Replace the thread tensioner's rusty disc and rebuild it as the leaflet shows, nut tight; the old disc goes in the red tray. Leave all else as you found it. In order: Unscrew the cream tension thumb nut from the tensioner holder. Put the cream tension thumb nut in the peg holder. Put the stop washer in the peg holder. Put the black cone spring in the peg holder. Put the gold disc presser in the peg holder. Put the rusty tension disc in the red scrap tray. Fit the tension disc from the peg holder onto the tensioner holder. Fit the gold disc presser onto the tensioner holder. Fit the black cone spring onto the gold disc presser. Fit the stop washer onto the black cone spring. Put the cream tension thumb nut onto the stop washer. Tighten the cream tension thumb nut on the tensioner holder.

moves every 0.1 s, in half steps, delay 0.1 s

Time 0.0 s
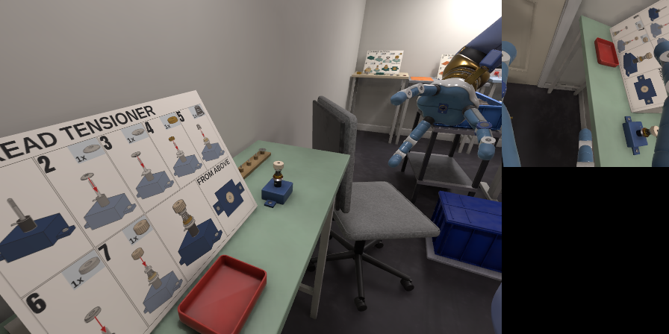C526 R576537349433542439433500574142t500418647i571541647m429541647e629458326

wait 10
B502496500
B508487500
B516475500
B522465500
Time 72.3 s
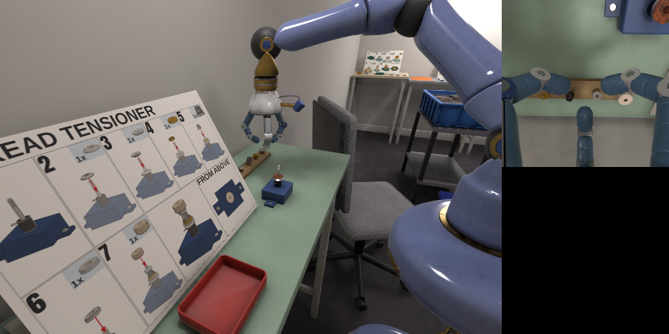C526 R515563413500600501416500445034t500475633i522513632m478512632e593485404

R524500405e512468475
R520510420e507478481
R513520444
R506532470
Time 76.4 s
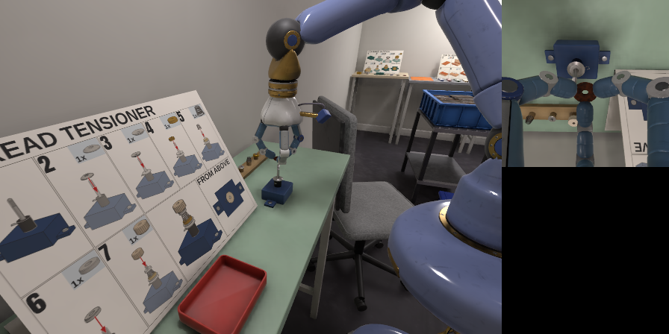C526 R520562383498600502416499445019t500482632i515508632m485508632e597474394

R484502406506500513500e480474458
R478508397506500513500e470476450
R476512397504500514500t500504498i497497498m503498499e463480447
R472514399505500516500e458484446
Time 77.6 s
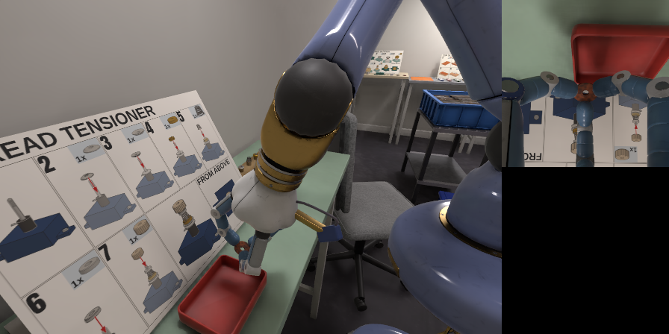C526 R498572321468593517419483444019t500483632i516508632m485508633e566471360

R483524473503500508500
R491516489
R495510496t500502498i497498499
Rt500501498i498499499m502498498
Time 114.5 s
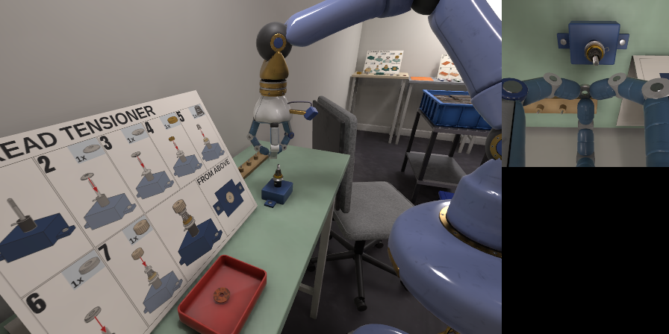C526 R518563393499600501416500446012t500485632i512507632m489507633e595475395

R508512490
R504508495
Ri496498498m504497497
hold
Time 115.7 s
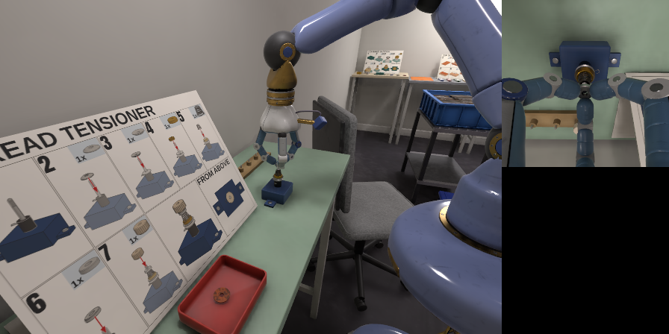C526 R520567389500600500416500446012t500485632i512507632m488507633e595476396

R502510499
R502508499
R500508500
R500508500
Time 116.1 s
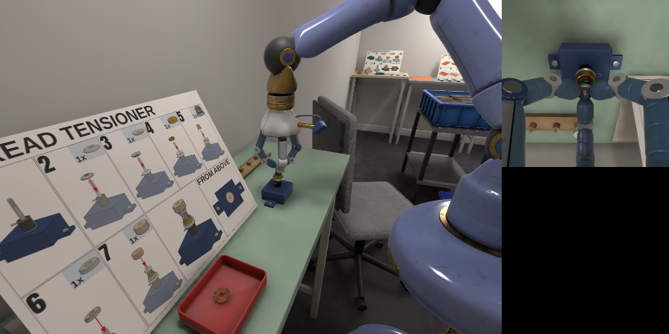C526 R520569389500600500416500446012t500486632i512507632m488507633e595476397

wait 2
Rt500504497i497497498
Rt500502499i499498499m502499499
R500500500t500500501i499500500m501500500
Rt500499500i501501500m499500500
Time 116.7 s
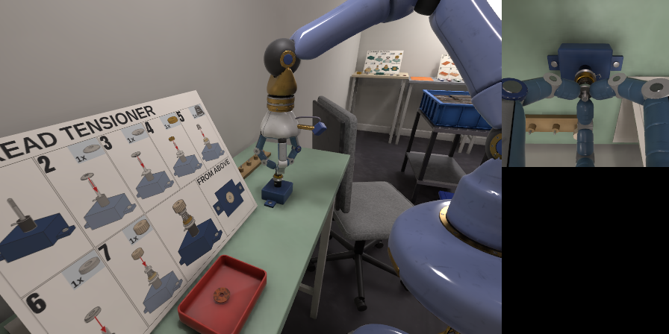C526 R520570389500600500416500446012t500485632i512507632m488507632e595477397

Rt500498500i502501500m498501500
Rt500497500i503502500m497502500
Rt500496500i504502500m496503500
R500488500t500492500i508504500m492505500
R500470500
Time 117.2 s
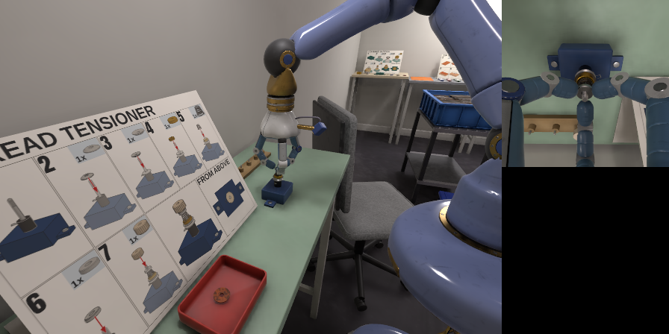C526 R520570389500600500416500446018t500482633i514508632m486508632e595477397

R493464504i505503500
R478470514
R457482526
R439496538e453538519
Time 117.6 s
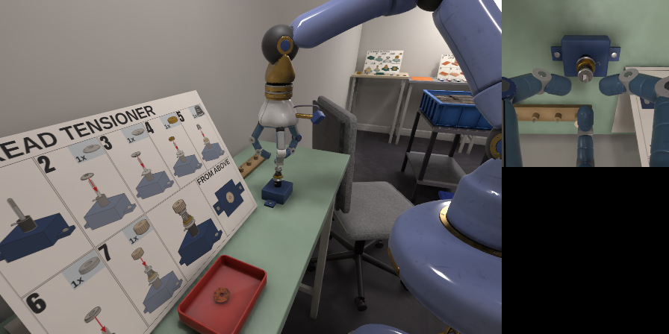C526 R518563390500600500416500446032t500476632i521512632m479512632e595475395

R429508541e440548522
R427520545
R427530545
R430542543
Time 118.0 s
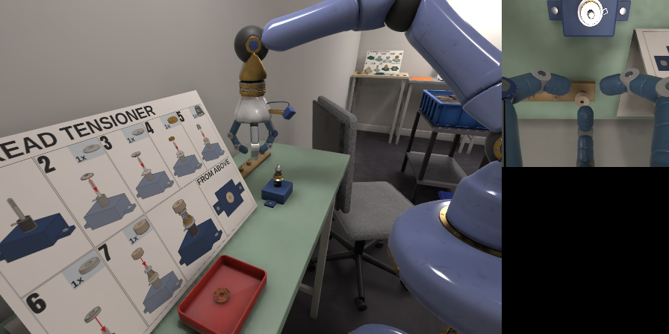C526 R504564399501600499416500446033t500476632i521512632m479512632e582485400

R444552534
R462558522
R482554512
R493542504e495524510
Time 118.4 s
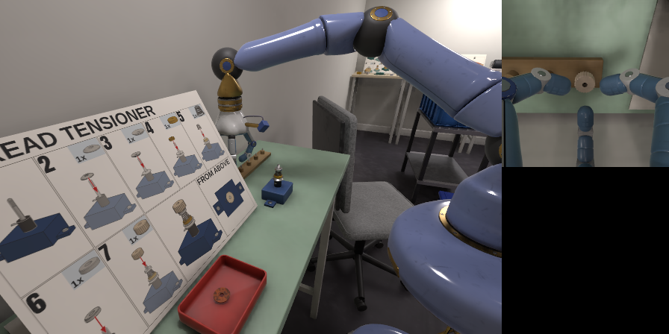C526 R492575407501600499416501446033t500476632i521512632m479512632e570497401

R498530501
R500518500
R500508500
hold
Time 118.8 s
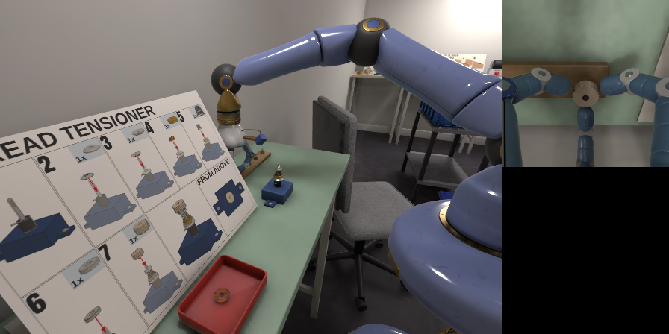C526 R491583408500600500416500446033t500476632i521512632m479512632e569501402

hold
hold
R502498499t500506500i496498500m504497500
R502500499
R502500499i496498500m504498500
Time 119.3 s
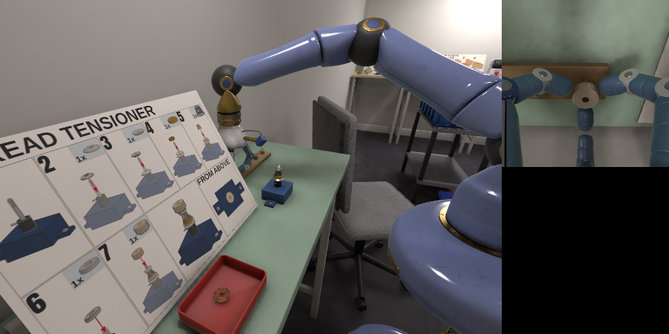C526 R491583408500600500416500446026t500480633i519511632m481511633e569501402

Rt500503500i496497500m504498500
Rt500503500i496497500m504498500
Rt500499499i498499499m502499499
Rt500501497i496498496m505497496
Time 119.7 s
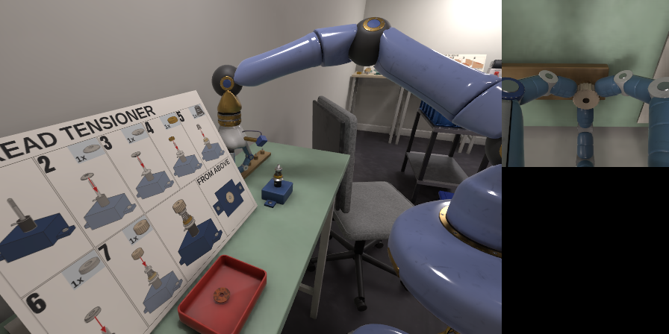C526 R491583407500600500416500446022t500482633i517510633m483510633e569501402

Rt500504496i493496494m508496494
hold
Rt500504498m507497496
R500498500i494497497
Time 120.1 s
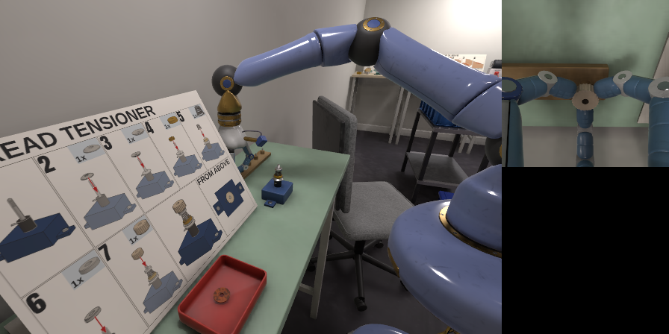C526 R491583407500600500416500446021t500482631i516509631m484509631e569501402

R500492500
R500484500m506496496
R500480500
R502480499500498500500
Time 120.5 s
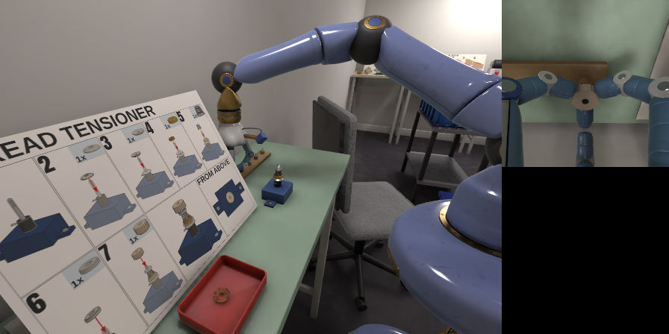C526 R491581408500600500416500446021t500482631i516509631m484508631e569500402

R503476498500492500500
R505470497500486500500
R513462491500478500500
R523456485499472498500
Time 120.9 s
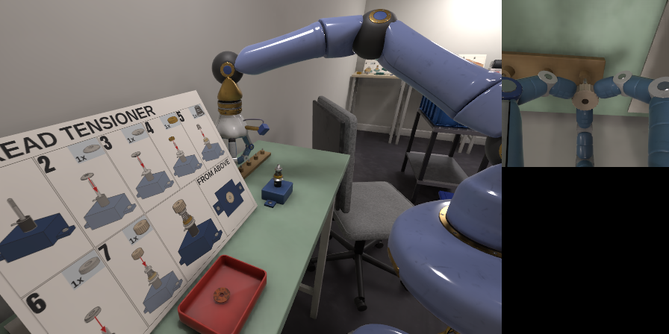C526 R492575407500600500421500439021t500481631i516509631m484508631e570497401

R536456479499468498500
R546460472500466500500e547468505
R553468468500464500500
R555476467499464498500
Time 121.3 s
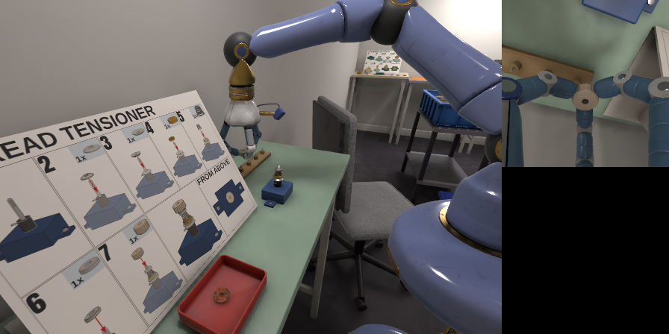C526 R501565401499600501438500421021t500481631i516509631m484508631e579490401

R556482466499464498500
R556488466499466498500
R556496466497466499500
R555504467498466497500e543492508
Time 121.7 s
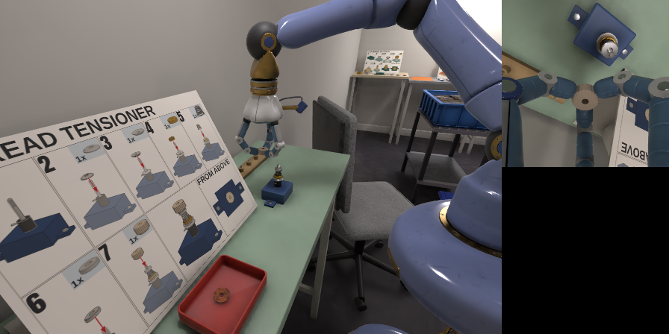C526 R513562394499600501462501408021t500481631i516509631m484508631e590483401

R540510477498474497500
R523514487499484498500
R512514492497490499500
R505508497497494499500
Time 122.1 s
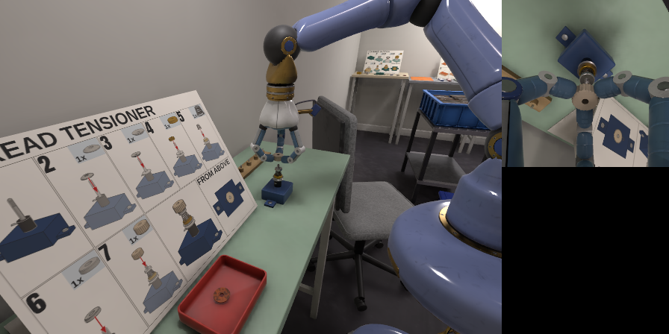C526 R520564389500600501479501402021t500481631i516509631m484508631e597482402

R500504500
hold
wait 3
R500500500
R501504502
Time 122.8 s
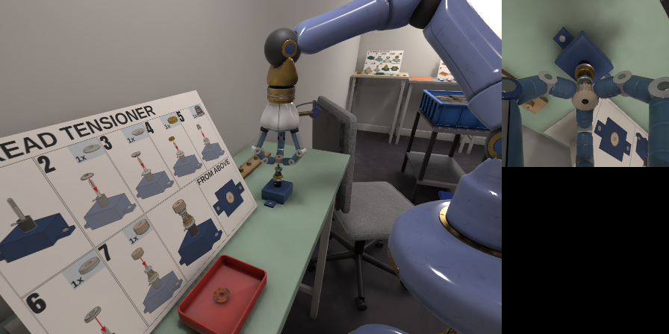C526 R521565389500600499480500402021t500481631i516509631m484508631e597482403

R500508500
R500508500
R500510500
R500510500
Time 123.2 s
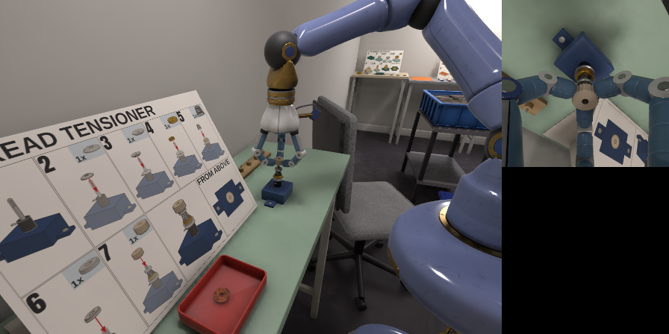C526 R521567389500600499480500402021t500481631i516509631m484508631e597483403

R500510500
R502508499
hold
hold
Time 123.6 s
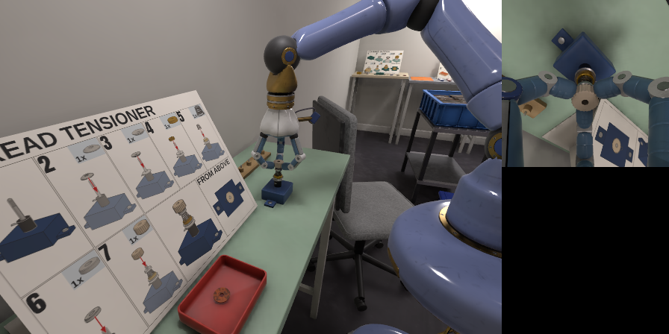C526 R520569389500600500480500402020t500481631i516509631m484508631e596483404

R503502501500510500500
R503502501500528500500
R502502499502558499500e496482483
R502502499502586499500
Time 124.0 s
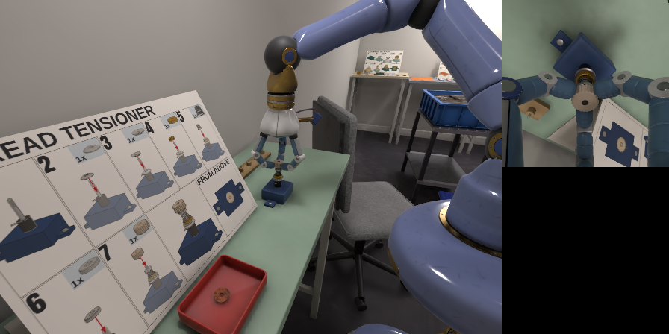C526 R521569389500600500471500404021t500482631i516509631m484508631e596482403

R503502501500598500500
R503502501500602500500e494470466
R502502499500602500500
R502502499500602500500
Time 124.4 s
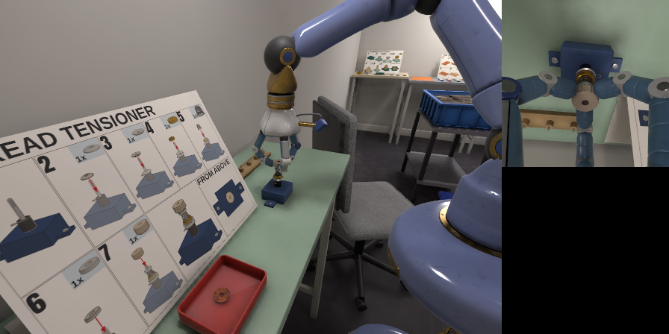C526 R521569389500600500411500454020t500482631i516509631m484509631e594474394

R503502501500602500500e493476467
R503502501500602500500t500503499i495496497m506495497
R502502499500600500500
R502502499500602500500e491482468
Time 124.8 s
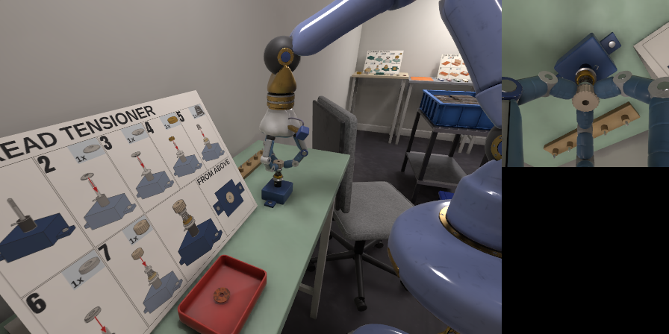C526 R521569389500600500402500520021t500482631i516509631m484509631e593470388

R503502501501602502500
R502502499500600500500
R502502499500602500500
R502502499500602500500e491490475
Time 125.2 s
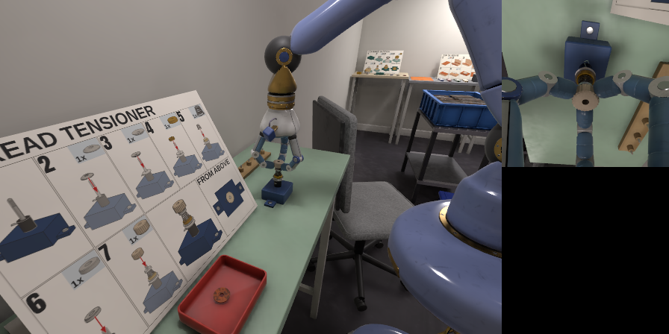C526 R521569389500600500452500588021t500482631i517508631m484508631e590465378

R502502499500600500500
R502502499500600500500
R502502499502602499500
R500502500502602499500e492494481
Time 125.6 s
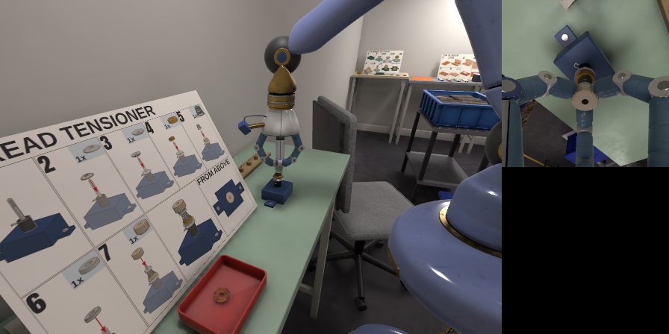C526 R521569389500600500527500596021t500481631i517508631m485508631e588463373

R500502500500600500500
R500502500500600500500
R500502500500602500500
R500502500501594502500
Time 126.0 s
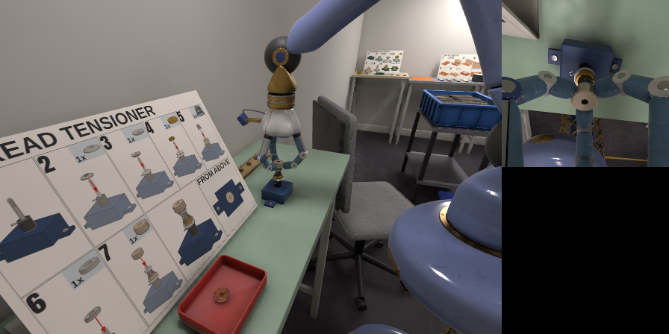C526 R521569389500600500581500558021t500481631i517508631m484508631e586463370

R500502500502560499500
hold
R500504500500504500500
hold
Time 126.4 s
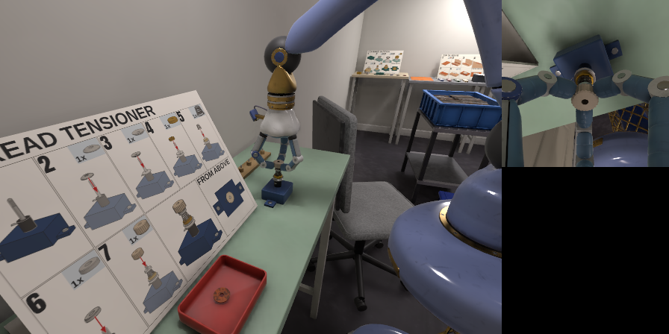C526 R521569389500600500599500517021t500481631i516508631m484508631e585462367

hold
R500500500
hold
hold
hold
R500500500
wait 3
Ri494498497m504496497
R500502500500498500500t500502499i497499499m502498499
R501504502500496500500t500499500i500499500m501500500
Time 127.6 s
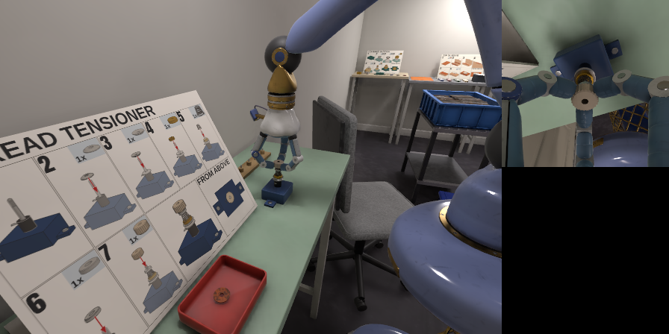C526 R521569389500600500599500516021t500481631i517508631m484508631e585462367

R501504502500494500500i501500500m499501500
R500502500500486500500t500498500i502501500m499501500
R498502501500450500500t500498500i502501500m498501500
R500500500500414500500t500497500i502501500m498501500
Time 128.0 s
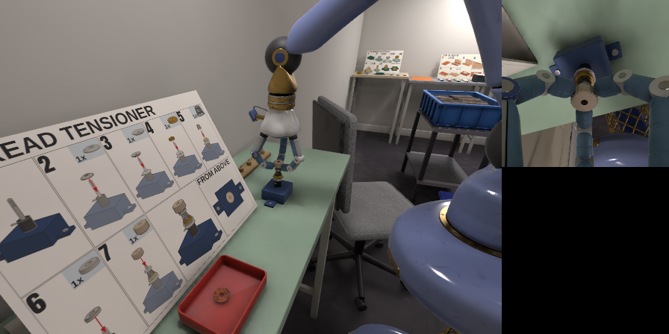C526 R521569389500600500597500523024t500479631i518508631m483508631e585462367

R500500500500398500500t500498500i502501500m498501500
R500500500500396500500t500499500m498502500e509506525
R500500500500396500500t500500501i501502501
R501498502500396500500m499502501
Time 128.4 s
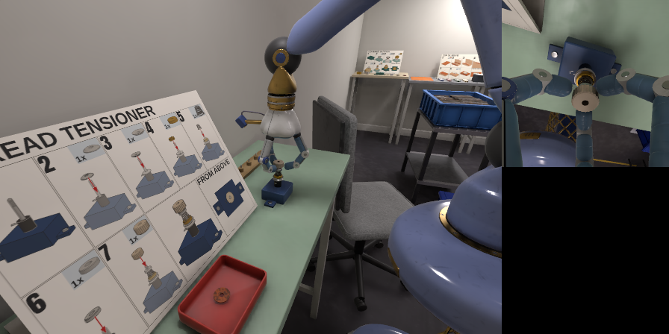C526 R521569389500600500557500582029t500477631i520510631m481510632e587463371

R500498500499396498500t500499501
R500500500499396498500i501501501e510510530
R500500500500396500500
R500498500500396500500
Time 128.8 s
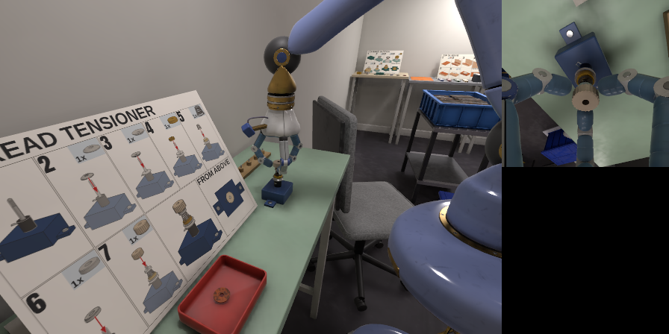C526 R521569389500600500480500598031t500476633i520511632m480511632e589464376

R500500500500398500500e511514531
R500500500497398499500
R501500502499398498500
R500500500500396500500e511518536
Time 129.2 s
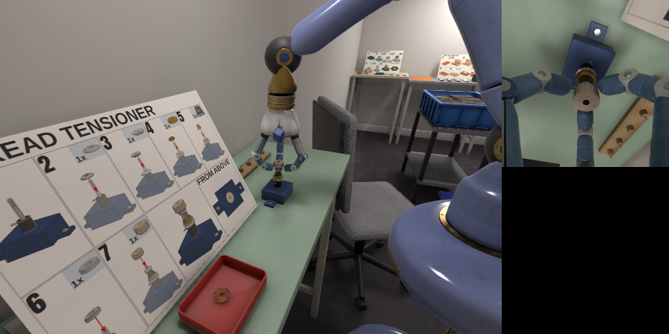C526 R521569389500600500416500554032t500476633i521511633m480512632e591467382

R500500500500396500500
R500500500500396500500
R499500498500396500500e512528540
R502498499499396498500
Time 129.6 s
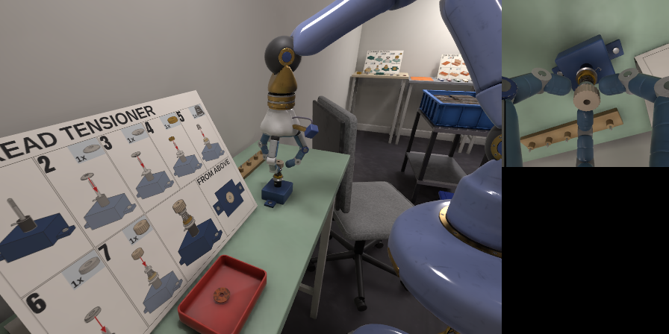C526 R521569389500600500403500476032t500476633i521511633m480512632e594471390

R501498502499398498500
R500500500500398500500e508532538
R500500500500396500500
R500500500500396500500
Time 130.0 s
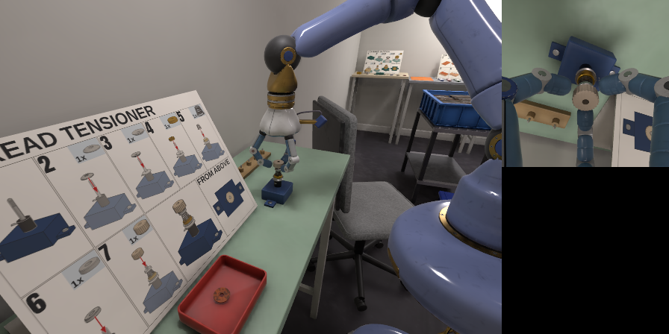C526 R521569389500600500450500413032t500476633i521511633m480512632e596478399

R499500498500396500500e504538536
R500500500500396500500
R500500500500396500500
R499500498500396500500e501538528
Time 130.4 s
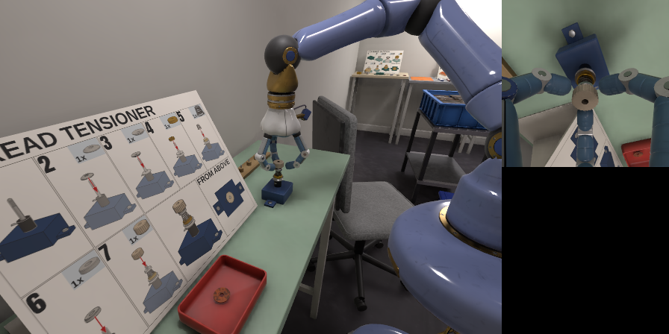C526 R521568389500600500528500404032t500476633i521511633m480512632e597486406

R500500500500398500500
R501500502500396500500
R502500499500396500500e498538523
R502500499500404500500
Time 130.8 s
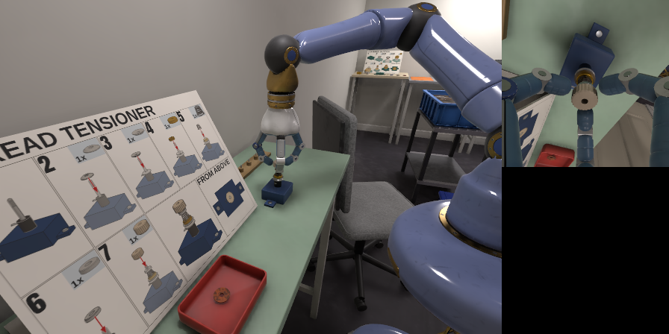C526 R521568389500600500589500454032t500476633i521511633m480512632e597494412

R500500500500442500500
R500500500500482500500
hold
hold
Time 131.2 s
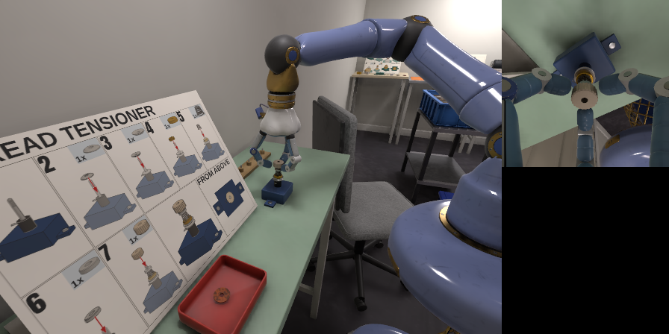C526 R521568389500600500600500498032t500476633i521511633m480512632e597499415

Rt500503500i497499500m502499500
R499500498502504499500t500506500i495498500m504498500
R499500498502506499500m504498500
R500498500500514500500t500504500i495497500m504498500
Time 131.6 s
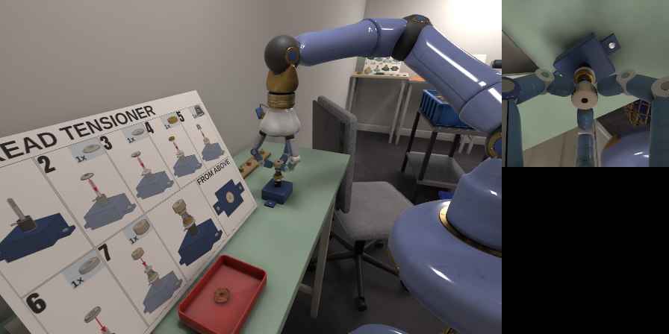C526 R521568389500600500600500496026t500480633i518510633m482510633e597499414

R500498500500548500500t500499499i498499499m501500499e503488493
R500500500500586500500t500502498i496497497m503498498
R500500500500602500500t500504496i493496494m506496495
R500498500500604500500t500505497i492496495m507495496e503464479
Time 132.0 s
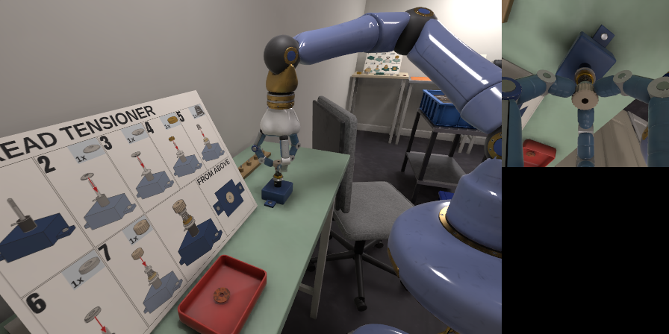C526 R521568389500600500583500444022t500481632i516508632m484510632e597493411

R500498500500606500500t500506498i492497496m507495496
R500498500500604500500t500505498i492497496
R500498500501604502500m507495496e499464472
R500498500501604502500
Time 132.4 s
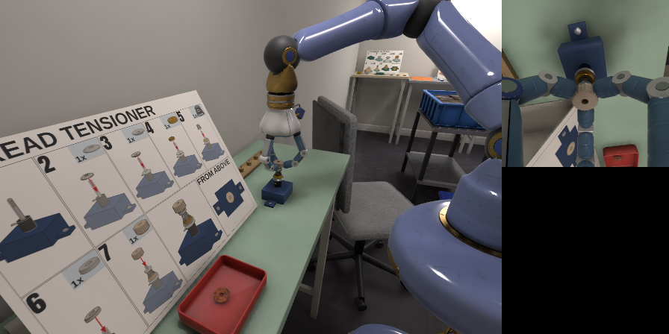C526 R521568389500600500526500403021t500481632i516508632m484510632e597487407

R500498500500604500500
R500498500500606500500e495466467
R500498500500604500500
R501498502500604500500
